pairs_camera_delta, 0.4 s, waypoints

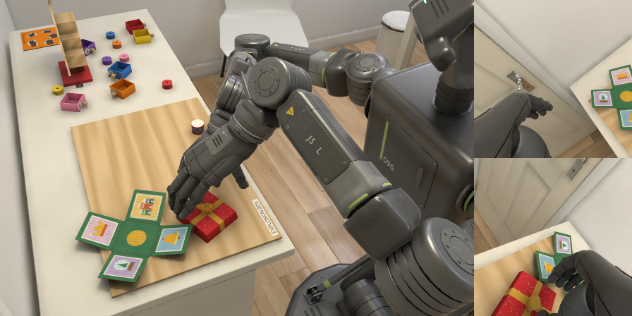R -65 70 1011, -1 72 69, -68 50 -53, 41, tips 15 20 124, 21 75 125, 4 77 125, -12 77 122, -28 80 109. L -44 57 740, -1 73 69, 93 -25 27, 96, tips 15 12 123, 21 -106 124, 4 -106 125, -13 -107 122, -28 -104 102. Base. Camera 1664, 1 -72 -69

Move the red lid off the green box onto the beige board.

R: position x=-3 y=+45 z=+43 rotation rx=-0.5 ry=+0.0 rz=+0.0 grip=+3 thumb thumb_x=-1 thumb_y=-2 thumb_z=+0 index index_x=+0 index_y=+1 index_z=+1 middle middle_x=+0 middle_y=+0 middle_z=+1 ring ring_x=+0 ring_y=-1 ring_z=+0 little little_x=+0 little_y=-2 little_z=+0 | L: position x=+0 y=+0 z=+0 rotation rx=+0.0 ry=-0.1 rz=+0.1 | base forward=+0 left=+0 turn_left=+0.0
